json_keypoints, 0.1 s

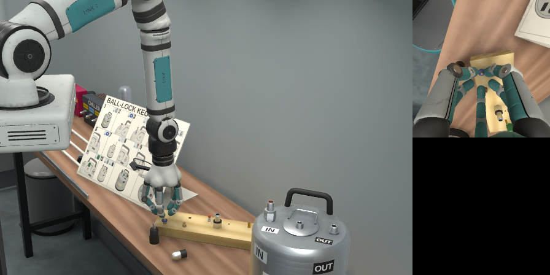R 391 240 78, 1 2 -100, 100 0 1, 29, tips 0 -23 147, 21 -7 146, 13 18 147, -13 18 147, -21 -7 147. Base. Camera 252 -1190 859, 17 92 -36, 99 -17 2
{"arm": {"points": [389.3, 237.7, 198.1, 366.4, 240.3, 77.8, 415.1, 240.1, 78.4], "thumb": [0.0, -22.7, 146.8], "index": [21.4, -6.9, 146.5], "middle": [13.1, 18.1, 146.6], "ring": [-13.0, 17.7, 146.9], "little": [-21.3, -6.7, 146.6]}, "base": [0.0, 0.0, 0.000]}

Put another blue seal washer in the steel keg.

{"arm": {"points": [389.9, 238.7, 176.2, 367.5, 241.5, 55.8, 416.3, 241.2, 56.6], "thumb": [0.0, -22.8, 146.8], "index": [21.1, -6.8, 146.9], "middle": [13.6, 17.8, 146.9], "ring": [-13.3, 17.9, 147.0], "little": [-21.7, -6.5, 147.0]}}
